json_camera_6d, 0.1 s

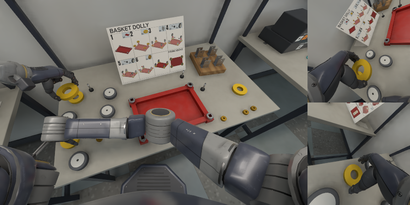R -387 156 566, 0 54 84, -89 -39 25, 94, tips 15 -7 124, 24 102 125, 6 101 126, -10 40 66, -22 39 60. L -349 -49 513, 0 54 84, -43 76 -49, 69, tips 16 -6 124, 24 -90 125, 6 -90 125, -10 -42 56, -22 -42 51. Base. Head 0 57. Camera 600, 0 -54 -84
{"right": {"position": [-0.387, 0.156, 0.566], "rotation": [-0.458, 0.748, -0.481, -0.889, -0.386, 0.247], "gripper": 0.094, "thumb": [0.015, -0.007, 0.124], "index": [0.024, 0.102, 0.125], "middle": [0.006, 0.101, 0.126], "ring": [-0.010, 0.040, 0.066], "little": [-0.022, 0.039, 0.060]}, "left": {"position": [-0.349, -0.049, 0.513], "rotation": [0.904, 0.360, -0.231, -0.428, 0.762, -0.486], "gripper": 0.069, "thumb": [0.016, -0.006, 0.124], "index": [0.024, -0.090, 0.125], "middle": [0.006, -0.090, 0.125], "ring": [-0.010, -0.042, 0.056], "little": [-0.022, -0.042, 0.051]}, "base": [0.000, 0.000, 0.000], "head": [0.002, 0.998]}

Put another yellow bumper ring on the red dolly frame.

{"right": {"position": [-0.386, 0.164, 0.581], "rotation": [-0.458, 0.748, -0.481, -0.889, -0.386, 0.246], "gripper": 0.094, "thumb": [0.015, -0.007, 0.124], "index": [0.023, 0.102, 0.125], "middle": [0.006, 0.102, 0.125], "ring": [-0.010, 0.040, 0.067], "little": [-0.021, 0.039, 0.059]}, "left": {"position": [-0.349, -0.049, 0.512], "rotation": [0.904, 0.360, -0.231, -0.428, 0.762, -0.486], "gripper": 0.054, "thumb": [0.017, -0.030, 0.122], "index": [0.023, -0.078, 0.125], "middle": [0.006, -0.078, 0.124], "ring": [-0.011, -0.043, 0.056], "little": [-0.022, -0.042, 0.051]}, "base": [0.000, 0.000, 0.000], "head": [0.002, 0.997]}
